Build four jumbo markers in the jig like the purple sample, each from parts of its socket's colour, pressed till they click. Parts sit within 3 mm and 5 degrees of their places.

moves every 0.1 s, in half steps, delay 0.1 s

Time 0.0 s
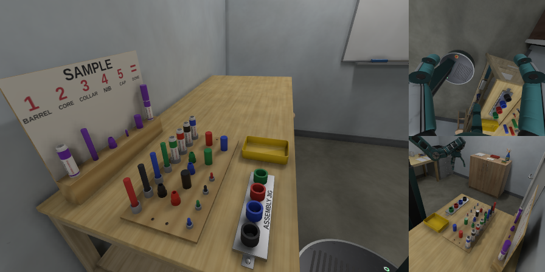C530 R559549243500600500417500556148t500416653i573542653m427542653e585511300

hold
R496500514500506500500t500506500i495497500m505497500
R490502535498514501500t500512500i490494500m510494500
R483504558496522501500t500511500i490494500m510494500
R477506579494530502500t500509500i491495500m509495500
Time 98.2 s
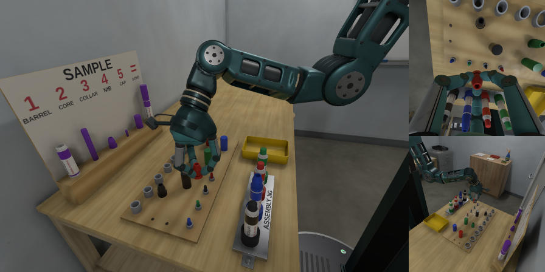C530 R492573340499600500564500577015t500485651i514508652m486508652e568530352

R593472504
R595472501
R591476502
R583482503
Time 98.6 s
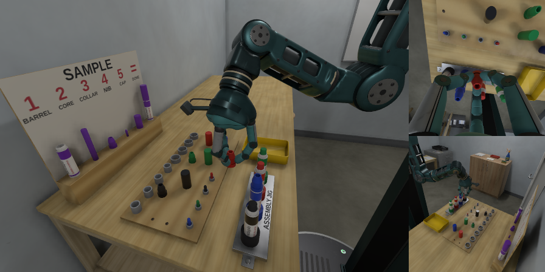C530 R512566340499600500564500577015t500485651i514508652m486508652e584534352

R566494502
R544508500
R524514500
hold
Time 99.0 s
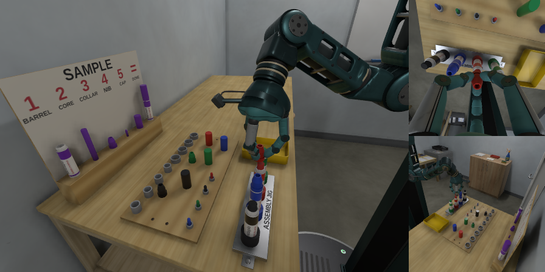C530 R526565341500600500564500577015t500485651i514508652m486508652e598534352

hold
hold
hold
hold
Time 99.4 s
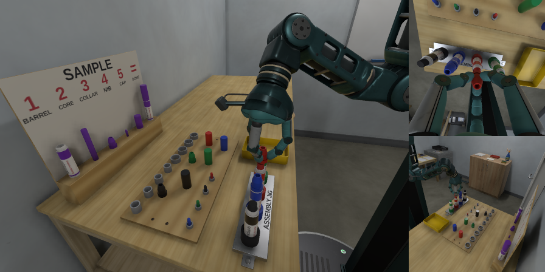C530 R527566341500600500564500577015t500485651i514508652m486508652e599534352

R500504500
R498510502502500500500
R498518502
R500524500
R500522500
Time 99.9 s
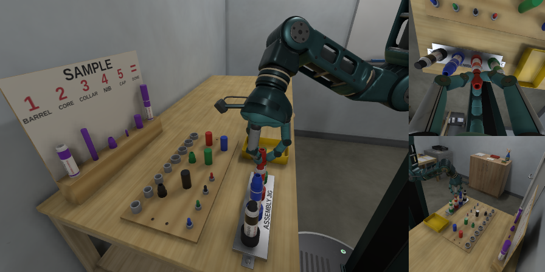C530 R527568341500600501564499577015t500485651i514508652m486508652e600534352

R500518500
R500514500
R500512500
R500512500
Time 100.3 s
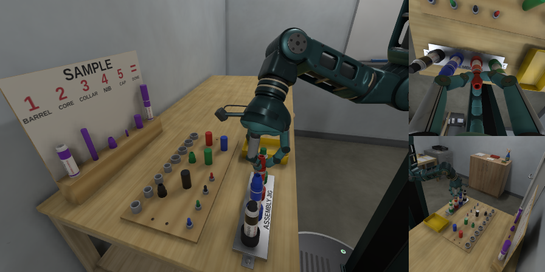C530 R527572341500600501564499577015t500485651i514508652m486508652e601534352

R502514500
R502520500
R502524500
R502524500
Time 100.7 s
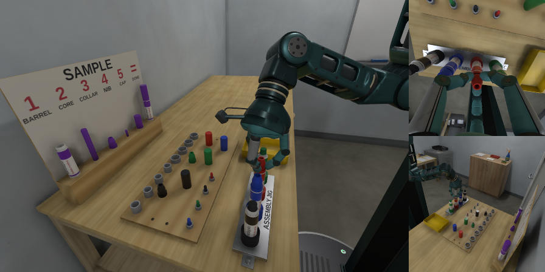C530 R527573341499600501564500577014t500485651i513508651m487508651e602534352

hold
hold
R502512500t500513494i484491491m516491491
R502502500t500500501i499500500m501500500
R502500500t500499500i501500500m499500500
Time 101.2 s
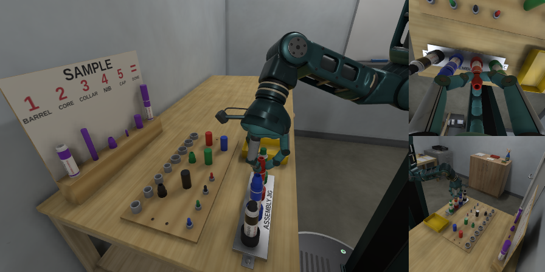C530 R527573341500600501564499577015t500485651i513508651m486508651e602534352

Rt500499499
Rt500498499i501500499m500500499
Rt500498499i501501499m499501499
Rt500493500i506504500m494504500
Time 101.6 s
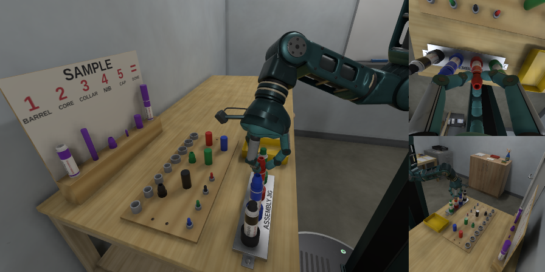C530 R527573341500600501564499577020t500482651i516509652m485509651e602534352

Rt500492501i507504501
Rt500495501m495503501
Ri502501501
R500496500t500502500i498499500m501500501
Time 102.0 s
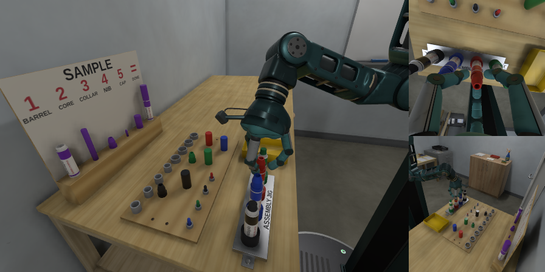C530 R527574341500600501564499577034t500474652i522513652m479512652e602534352

R498476500i496498498m502499499
R498454500t500510496i486492493m513492494
R498438502t500501500i499500500m501500500
R494432505500502500500t500508497i490494496m510494496
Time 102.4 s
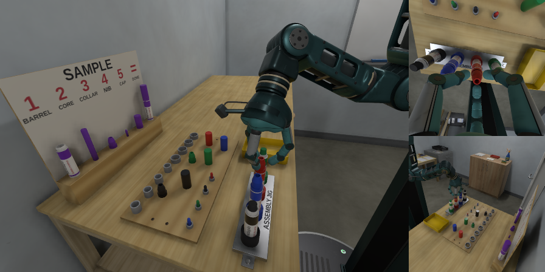C530 R527568341500600501564499577025t500478651i517510650m482510650e600534352

R482452518500510500500t500497503i505503504m495503504
R465480533500516500500t500504499i495497498m505497498
R446508549500522500500t500496502i507504503m494504503
R433530560500528500500t500497501i505503502
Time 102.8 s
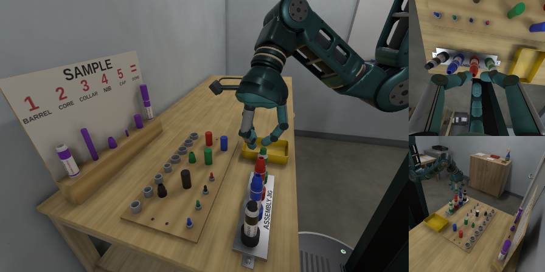C530 R523558345500600501569499573019t500481651i514508651m485509651e592535352

R430544567500532500500
R430550567500532500500
R430552565500532502500
R428552565500532502500
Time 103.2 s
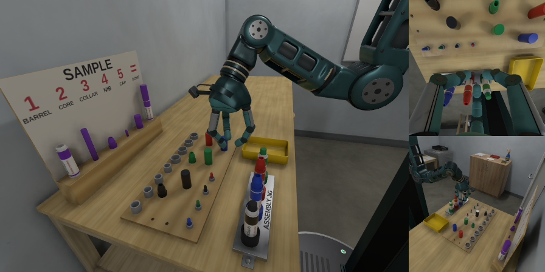C530 R509567358501600500583499555027t500478652i519511652m481511652e582534355

R428552567500532502500
R430550567500530502500
R433550562500530502500
R439546556502528502500
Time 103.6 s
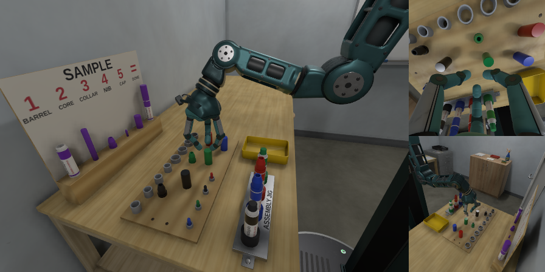C530 R493578373501600499594499534028t500478652i519511652m481511652e571531359

R454534542502520502500
R468522529502514502500
R483512514
R494504503500502502500
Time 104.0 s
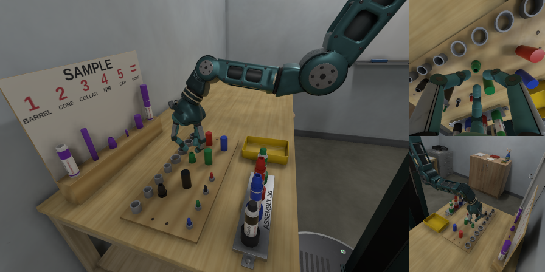C530 R483585383501600500598499519028t500478652i519511652m481511652e562527364

hold
R502500500
R500502500
R500512500
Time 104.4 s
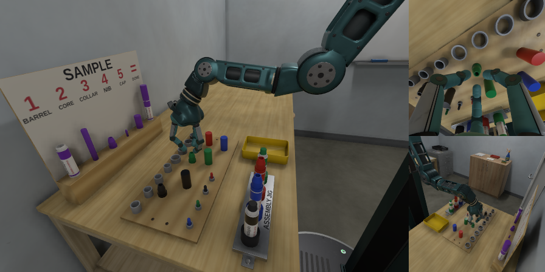C530 R482586383500600500598500518028t500478652i519511652m481511652e561527364

R498524498
R498534498
R500538498
R500532500
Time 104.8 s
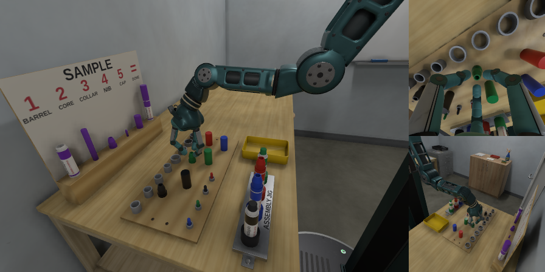C530 R482591383500600500598500518028t500478652i519511652m481511652e561527364

R500522500
R500510500
hold
R500500500
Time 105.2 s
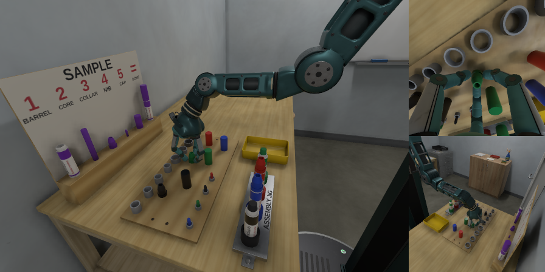C530 R482596383500600500598500518028t500478652i519511652m481511652e560526364

hold
Rt500502500i498499500m502499500
Rt500505500i496498500m504498500
hold
Rt500505500i496497500m504498500
Rt500502500i498499500m504498500
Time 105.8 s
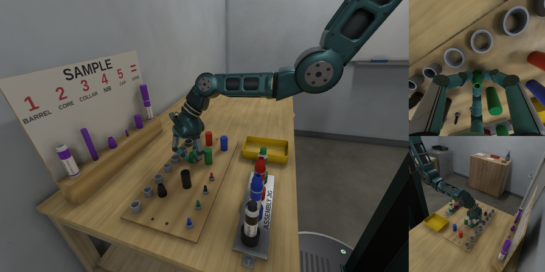C530 R482596383500600500598500518021t500482652i517510653m484509652e560526364

Rm501499499
Rt500510495i486492492m513493493
Rt500520489i475485483m524486484
R500498500t500520489i475485483m524486484
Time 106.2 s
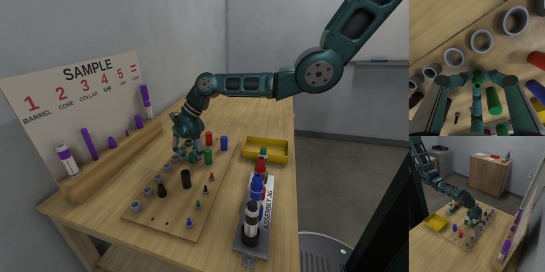C530 R482596383500600500598500518017t500484652i515509652m486508652e560526364

R500480500t500518491i478487486m521488486
R502458500t500517491
R513438493
R529428485
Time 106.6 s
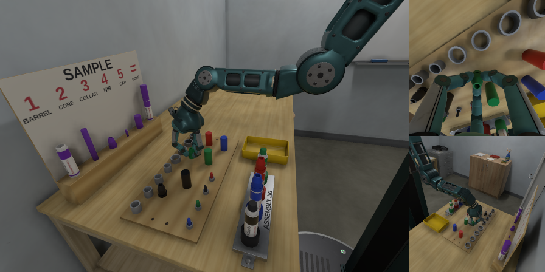C530 R482590383500600500598500518016t500484652i514508652m486508651e561527364

R552432473t500518490i477486484m522487485
R569442464t500521488i474485481m525485482
R580454457t500523486i471483478m528484479
R586462454t500524485i470482477m529483477
